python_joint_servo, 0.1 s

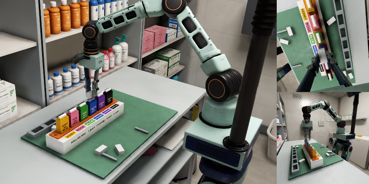R joints 16 43 40 84 -30 64 -60, 586 90 190, 0 -1 -100, 100 -1 0, 24. Torso joints 436. Base. Camera -249 1133 847, 44 -78 -44, -85 -52 6
arm.servo_j([0.278, 0.749, 0.694, 1.458, -0.518, 1.120, -1.046])
arm.gripper.move(0.024)
torso.move(0.436)
base.move(0.000, 0.000, 0.000)

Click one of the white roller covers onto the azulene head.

arm.servo_j([0.271, 0.762, 0.687, 1.462, -0.524, 1.105, -1.039])
arm.gripper.move(0.001)
